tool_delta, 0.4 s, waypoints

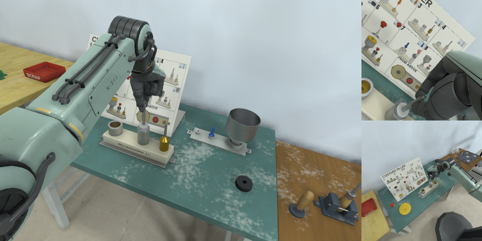R -75 347 551, 0 100 0, 24 0 97, 0, tips 20 42 149, 23 68 150, 8 54 76, -14 52 67. Camera 545, 7 58 81, 99 -11 0

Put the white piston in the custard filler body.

R501500524500500499500t503516495i502485495m500500500r500499500
